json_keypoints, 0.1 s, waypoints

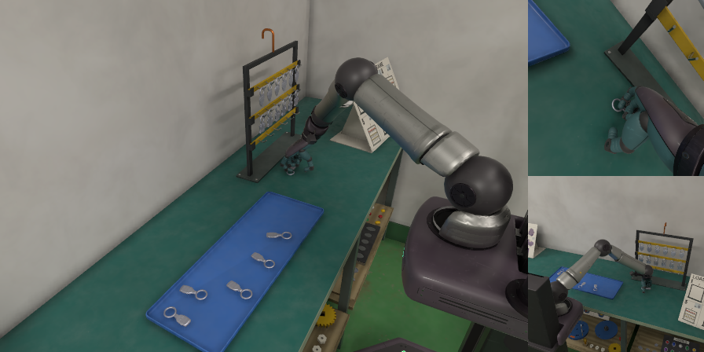R 573 -346 784, -20 -4 -98, 96 20 -20, 25, tips 16 19 107, 16 76 108, 7 44 74, -10 40 66, -22 39 60. Base. Camera 148 719 1496, 40 -74 -54, -89 -46 -1
{"arm": {"points": [596.5, -341.6, 901.9, 550.8, -350.9, 789.0, 594.3, -341.9, 779.8], "thumb": [16.2, 19.3, 106.6], "index": [16.4, 75.7, 107.9], "middle": [6.6, 43.5, 74.4], "ring": [-9.7, 39.9, 66.0], "little": [-21.6, 39.0, 59.6]}, "base": [0.0, 0.0, 0.000]}

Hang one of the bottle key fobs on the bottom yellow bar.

{"arm": {"points": [593.4, -368.2, 898.7, 547.0, -381.6, 786.4, 590.2, -368.8, 776.5], "thumb": [16.8, 19.9, 106.5], "index": [14.6, 76.3, 108.0], "middle": [6.6, 43.6, 74.5], "ring": [-9.8, 39.9, 66.1], "little": [-21.5, 39.1, 59.7]}, "base": [-0.2, 0.2, 0.000]}
